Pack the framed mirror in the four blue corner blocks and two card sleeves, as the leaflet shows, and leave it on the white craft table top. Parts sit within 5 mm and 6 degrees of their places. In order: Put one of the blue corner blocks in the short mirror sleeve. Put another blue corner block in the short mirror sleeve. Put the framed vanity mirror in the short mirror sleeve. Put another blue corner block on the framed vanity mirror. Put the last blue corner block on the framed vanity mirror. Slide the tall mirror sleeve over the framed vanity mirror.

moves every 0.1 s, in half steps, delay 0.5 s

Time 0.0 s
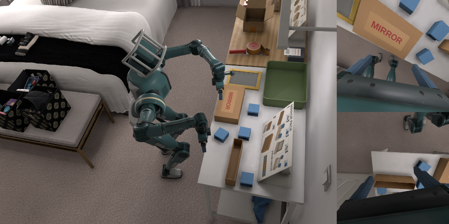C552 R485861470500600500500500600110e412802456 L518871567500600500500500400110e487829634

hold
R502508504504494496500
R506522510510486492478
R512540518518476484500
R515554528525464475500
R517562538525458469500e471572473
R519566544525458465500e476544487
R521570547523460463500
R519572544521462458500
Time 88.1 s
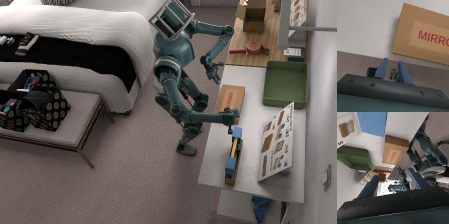C552 R526851511510570571403523492083e455831503 L520902619536593489470500405030e543850686

L516546496
L516542492
L516542494
L516540494
L516540496
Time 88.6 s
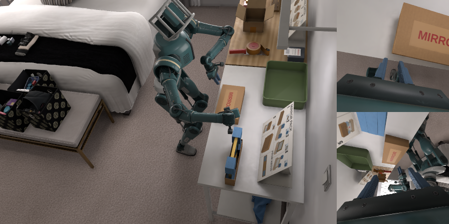C552 R526851511511569571403523492083e454831503 L521904618536593489470500404030e543850687

L514536496
L508522498
hold
hold
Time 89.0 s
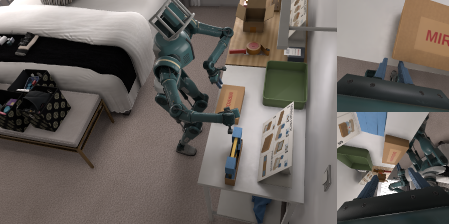C552 R526851511511569571403523492083e454831503 L525915617536593491471501404030e542854687

L500500500500500500470
hold
hold
hold
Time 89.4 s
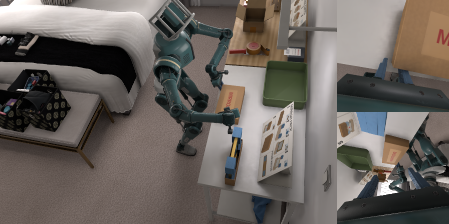C552 R526851511511569571403523492083e454831503 L527921617536593491471501404030e541856687

hold
hold
hold
hold
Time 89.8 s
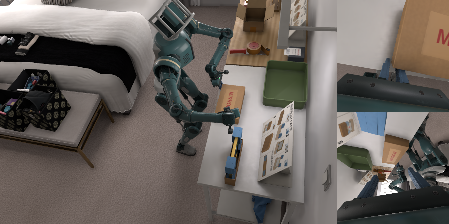C552 R526851511511569571403523492083e454831503 L527921617536593491471501404007e541856688

R506494514502490490500 L500478500
R511486534502478480513 L502452500498500500500
R515478552501466472500 L508428494488508500500
R518472564499456466500e520494504 L514416492478518497500
R520470572501452462500e528498507 L522418491466528493500
R522468579501450462500e540504511 L530430489458536491500
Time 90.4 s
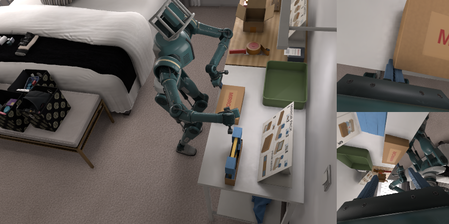C552 R526851511511569571403523492083e454831503 L527921617536593490471501404002e541856688

R522468583503448464500e546504515 L534438487454538489500
R524466587505448464500 L534440487454536489500
R522470587507450464500 L532444489454532487500
R522470589509450464500 L532448491456530485500
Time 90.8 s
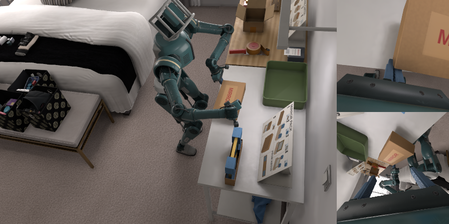C552 R529847522506568573415542469096e457831504 L529907616535592480465494407002e544848693

R518476592511450466500 L524460493464524487500
R514486590513452472500e549494527 L516470494476516491500
R502502572510464484500e534492519 L508482496486508496500
R495512554506478494500e522506515 L504492498492504498500
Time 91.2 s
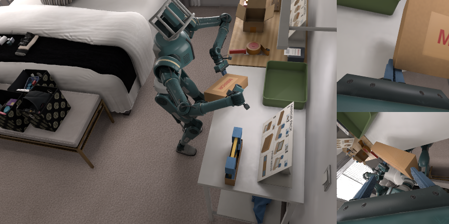C552 R534840540496566575448562442096e467831507 L536893613531576443440470426002e541842715

R493512530502488500500
R498508514 L500500500
hold
hold
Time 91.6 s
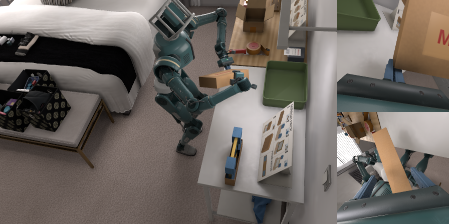C552 R538835560483563576489575435096e479832513 L542883611524556421424460449002e535840729

hold
R494516512502498498500
R487530526
R485534530
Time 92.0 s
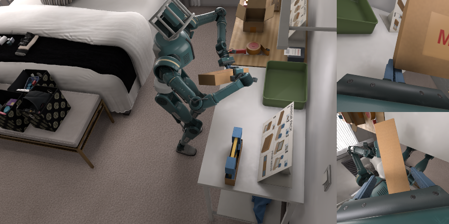C552 R537837568476562575499577436096e483833516 L542882611524553418423459451002e534840730

R487530530
R489528530
R491524528
R494512518
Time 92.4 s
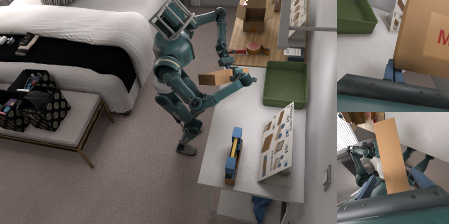C552 R536839570475562575500577436096e482834515 L542882611524553418423459451002e534840730

R498504506
hold
R500500500500500500460
R500500500500500500460
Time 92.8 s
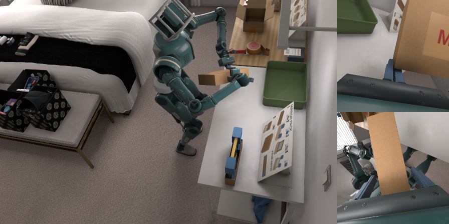C552 R534846577475562575500577436096e480838515 L542882611524553418423459451002e534840730

R500500500500500500460
R500500500500500500460
R500500500500500500460
R500500500500500500460
R500498500500500500490
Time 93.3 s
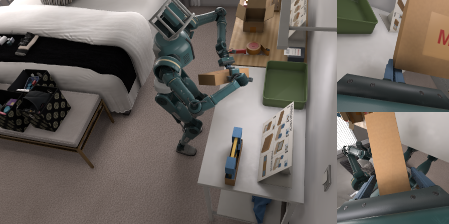C552 R533847578475562575500577436096e480839515 L542882611524553418423459451002e534840730

R500498500500500500490
R500500500500500500490
hold
hold
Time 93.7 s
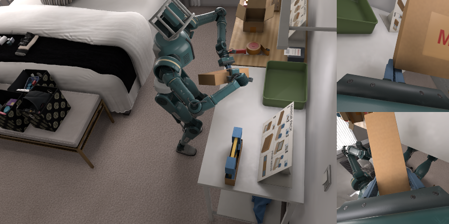C552 R533847578475562575500577436067e480839515 L542882611524553418423459451002e534840730

hold
hold
hold
L500500500500500500528
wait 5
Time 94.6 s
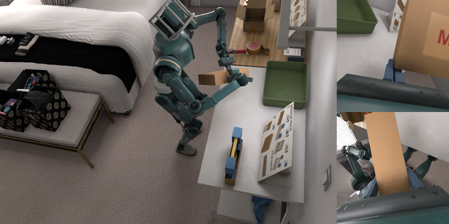C552 R533847578475562575500577436067e480839515 L542882611524553418423459451002e534840730

L496494510
L491480532
L487468550
L485464556
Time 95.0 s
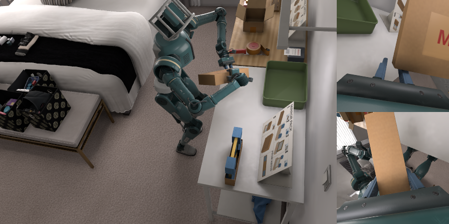C552 R533847578475562575500577436066e480839515 L542882611524553418423459451030e534840730

L485460560500500504500
L488452568498496508500
R498498490496502502500 L500444568494490516500
R497496474486508508500 L519440558489482532500
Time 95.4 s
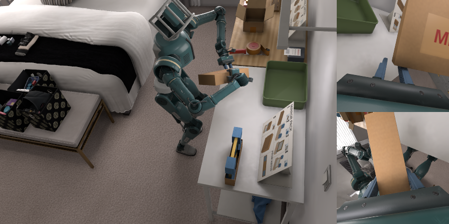C552 R533847578475562575500577436066e480839515 L541879616524553418423459451030e531836736

R495494458478514513500 L537432551485476542500
R489490438472522517500 L547430543483474546500
R482486420464528519500 L555428537483474548500
R472480407459534521500e459450473 L559426535483472550500
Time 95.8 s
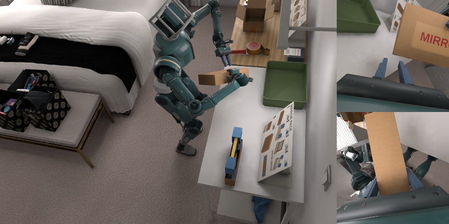C552 R533847578475562575500577436066e480839515 L538871628523553418425456450030e522829747

R462476399459540521500e445442469 L565422536481470554500
R456472395458544519500 L569420536481470556500
R454470397460546519500e440444481 L567420534481472556500
R458468399462548517500e440440485 L553434527483478546500e510482492
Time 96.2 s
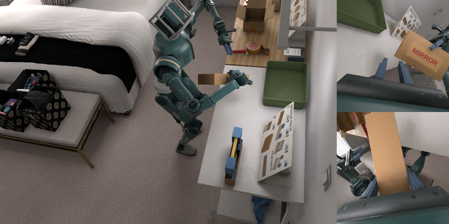C552 R531845566478572565482563424066e475832511 L546855641522550416454430446030e508822757

R460466399462548513500e442442491 L540454521487484534500
R462466395462550511500e446438497 L526472513494490520500
R468464393464552511500e452436503 L514486504498496510500
R478464393464552509500e468438509
